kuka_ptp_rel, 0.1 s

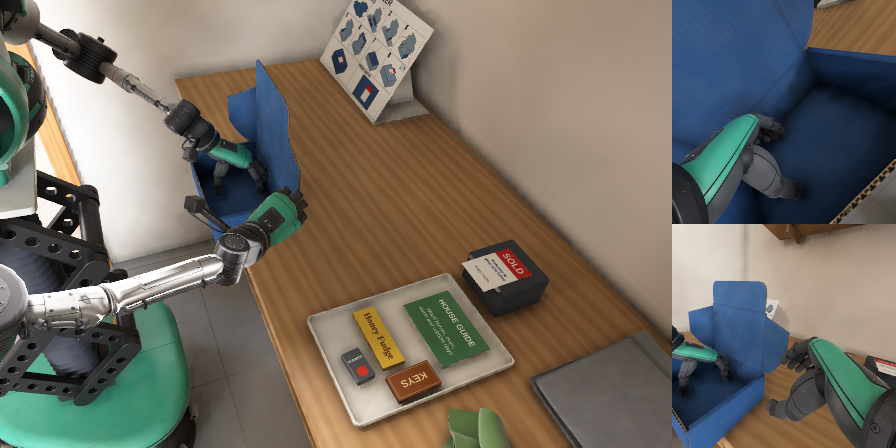R joints -3 77 -20 108 164 -21 -68, 458 -240 909, 19 68 -71, 87 23 44, 58, tips 15 10 124, 21 83 125, 4 83 125, -13 84 122, -27 86 109. L joints 42 29 -70 103 14 -67 57, 454 2 776, 0 -1 -100, -96 26 -1, 82, tips 16 1 125, 21 -96 126, 4 -97 124, -13 -97 121, -28 -97 106. Torso joints 279. Base. Camera 253 -933 1573, 32 65 -69, 91 -40 5

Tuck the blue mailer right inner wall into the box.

R: PTP_REL {A1 -1.55, A2 -0.86, A3 1.63, A4 -0.17, A5 -0.75, A6 0.91, A7 3.91}
R: GRIP(58.6)
L: PTP_REL {A1 -0.07, A2 -0.08, A3 -0.06, A4 -0.26, A5 -0.04, A6 0.19, A7 0.01}
L: GRIP(82.4)
SET_torso({t1 1.1})
